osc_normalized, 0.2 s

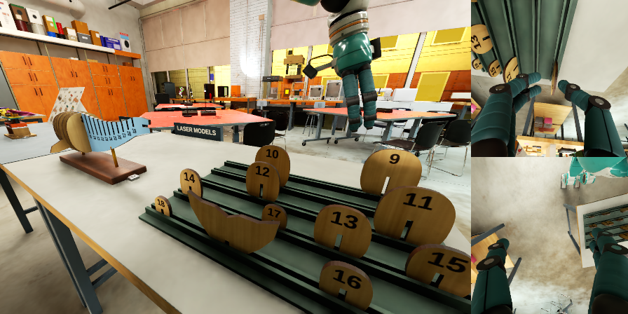R 292 -328 1333, 1 0 -100, 0 100 0, 126, tips 0 -75 146, 12 74 147, -12 74 147. L 596 108 1014, 3 -29 -96, 96 26 -5, 26, tips 0 22 146, 12 -21 147, -12 -21 147. Base. Head 41 20. Camera 178 62 1064, 71 62 -34, 66 -75 0

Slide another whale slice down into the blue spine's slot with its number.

[0.000, 0.000, 0.000, 0.000, 0.000, 0.000, -1.00, 0.000, 0.000, 0.000, 0.000, 0.000, 0.000, 0.000, 0.000, 0.000, 0.113, -0.230, -0.032, -0.003, -0.008, -0.084, 0.58, 0.000, 0.000, 0.000, 0.000, 0.000, 0.000, 0.000, 0.000, 0.000, 0.000, 0.000, 0.000, 0.000, 0.000]
